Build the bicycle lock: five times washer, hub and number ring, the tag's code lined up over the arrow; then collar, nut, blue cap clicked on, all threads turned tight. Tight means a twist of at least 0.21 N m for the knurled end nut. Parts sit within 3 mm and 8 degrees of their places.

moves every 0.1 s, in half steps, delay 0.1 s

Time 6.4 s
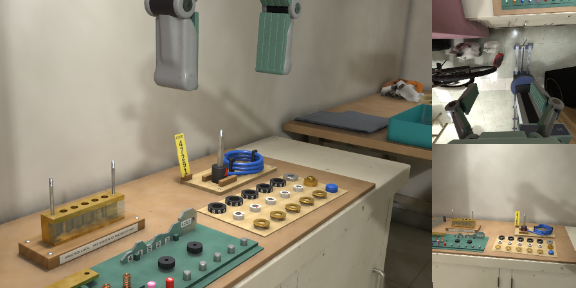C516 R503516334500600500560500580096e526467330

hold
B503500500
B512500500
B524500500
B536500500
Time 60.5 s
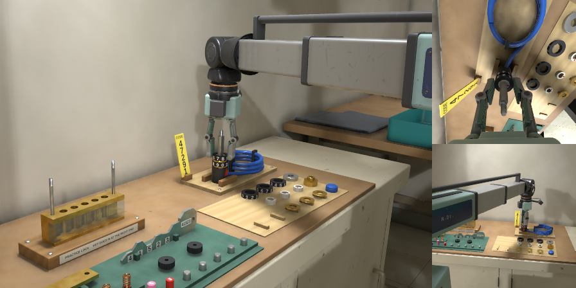C516 R505587532500600500595500470037e517528510

hold
R500502500500500500510
R500502500500500500508
hold
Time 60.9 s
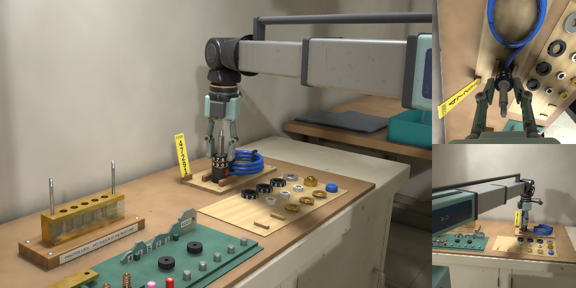C516 R505587532500600500595500470038e517529510

hold
R500498500
R499484498
R500470489500496500500
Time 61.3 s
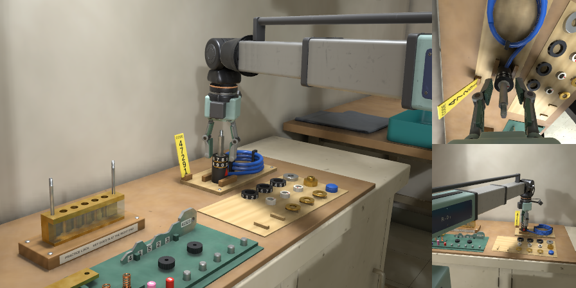C516 R505587532500600500595500470045e517528510

R506468459500484500500
R517480427500468500500
R544500413500446500500
R570514414500426500500
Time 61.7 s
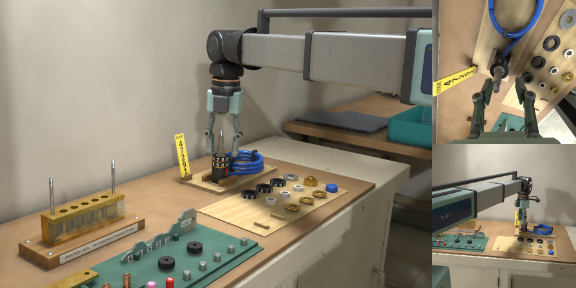C516 R508583521500600500599500487045e521525500

R587524425500414500500
R594526431500408500500
R595530434499408498500
R597532434499414498500
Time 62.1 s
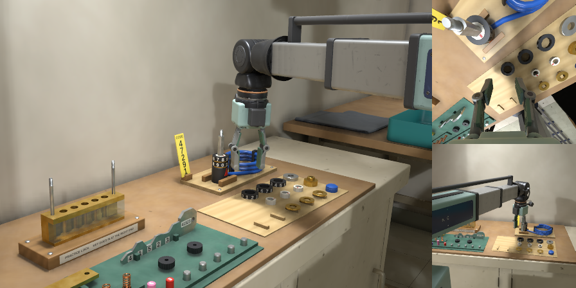C516 R524587509500600500592500540045e536528486

R597536434499432498500
R594538437500452500500
R573538449500472500500
R549534466
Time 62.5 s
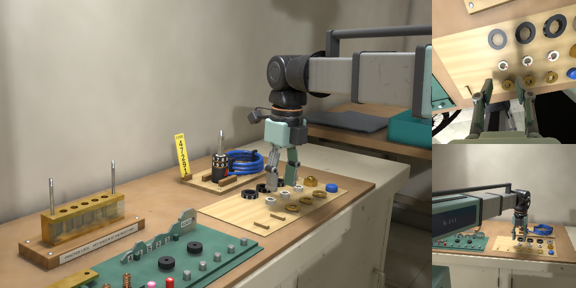C516 R539593498500600500574500567045e547532477

R523522483
hold
hold
hold
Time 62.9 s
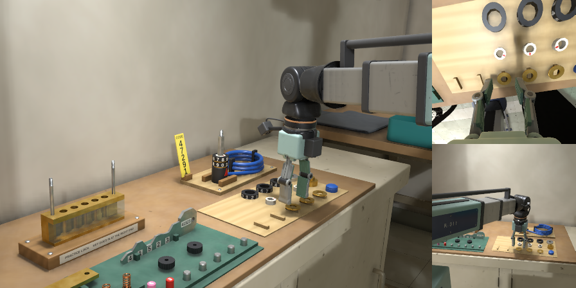C516 R543597495500600500572500569045e553536472

R500510500
R500518500
R500522500
R501520502
R500514500
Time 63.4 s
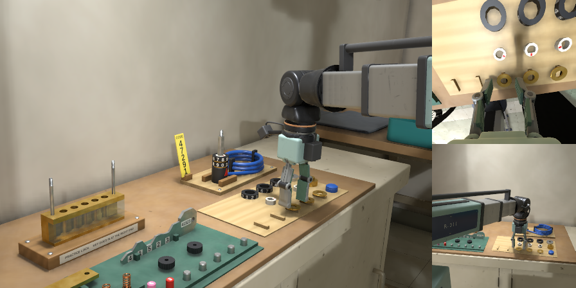C516 R543599495500600500572500569045e553539473

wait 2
R500500500
hold
R500500500500500500478
hold
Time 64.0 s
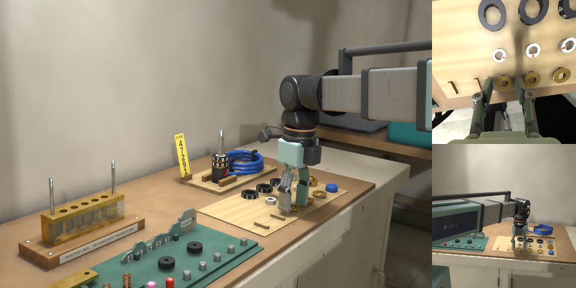C516 R543601495500600500572500569045e553540473

hold
hold
hold
hold
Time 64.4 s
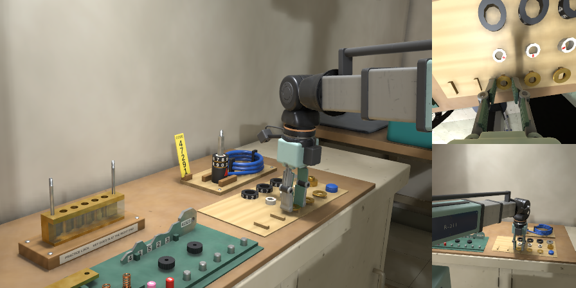C516 R543601495500600500572500569031e553540473

R500498500500500500491
R500484500
R497466503
R480446520
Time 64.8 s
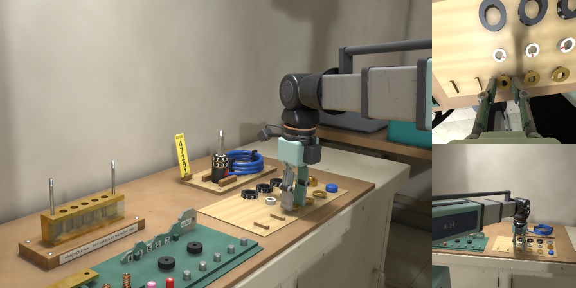C516 R543599495500600500572500569031e553539473

R459432539
R437426560500498500500
R426426571500496500500
R419428575500494500500
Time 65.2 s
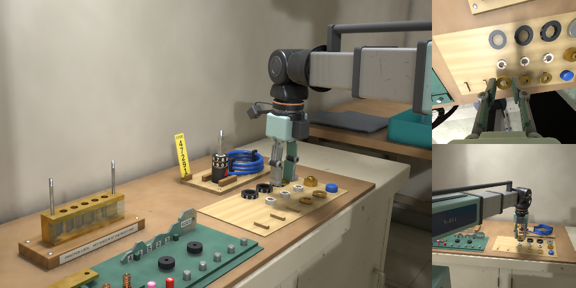C516 R534586504500600500571500570031e545527482

R418430578
R416432578500496500500
R414434579500496500500
R416436578500496500500
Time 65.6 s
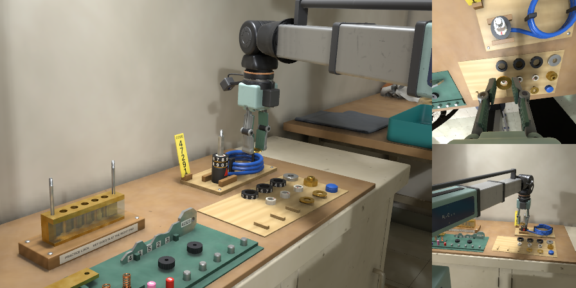C516 R521575516500600500570500572031e534519492

R419442575500496500500
R432458564
R447480548
R470498528
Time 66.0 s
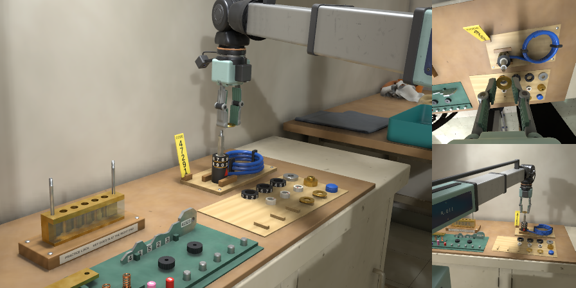C516 R506566530501600500568500573031e518510508

R488510513
R497512503
R500512500
hold
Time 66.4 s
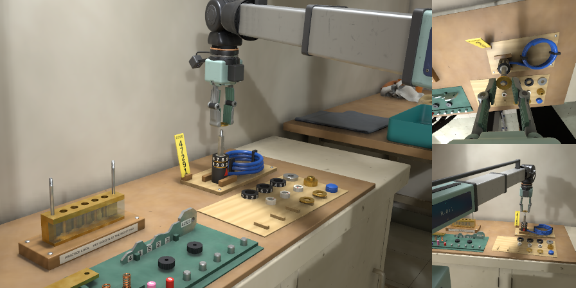C516 R505567531501600500568500573031e517511510

hold
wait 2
R500506500
R500512500501500497500
R500522500
